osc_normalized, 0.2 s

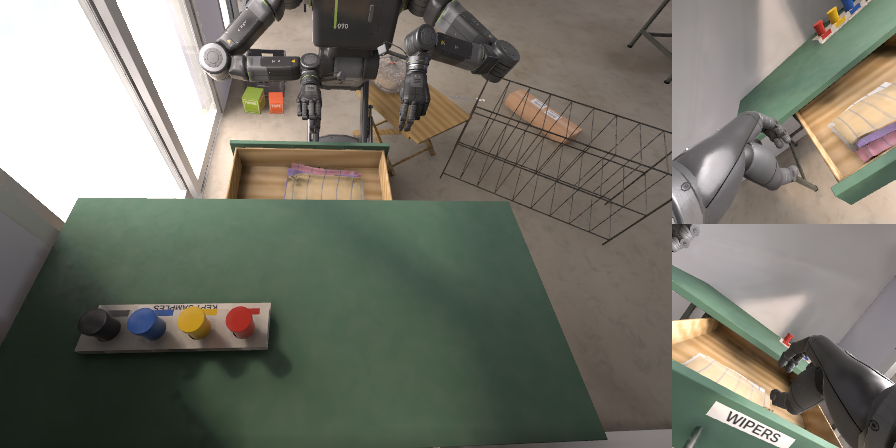R 431 -132 853, 66 0 -75, 75 0 66, 36, tips 15 22 124, 23 73 125, 6 72 125, -10 40 66, -22 39 60. L 463 133 912, 20 -3 -98, -98 8 -20, 36, tips 15 -21 125, 24 -72 125, 6 -72 125, -10 -40 66, -21 -39 60. Base. Camera 1237 -128 1529, -55 7 -83, 3 100 6

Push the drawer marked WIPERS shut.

[-0.083, -0.013, -0.078, 0.008, -0.207, -0.012, 0.25, 0.000, 0.000, 0.000, 0.000, 0.000, 0.000, 0.000, 0.000, 0.000, 0.000, 0.000, 0.000, 0.000, 0.000, 0.000, 0.000, 0.000, 0.000, 0.000, 0.000, 0.000, 0.25, 0.000, 0.000, 0.000, 0.000, 0.000, 0.000, 0.000, 0.000, 0.000, 0.000, 0.000, 0.000, 0.000, 0.000, 0.000, 0.000, 0.000, 0.000]
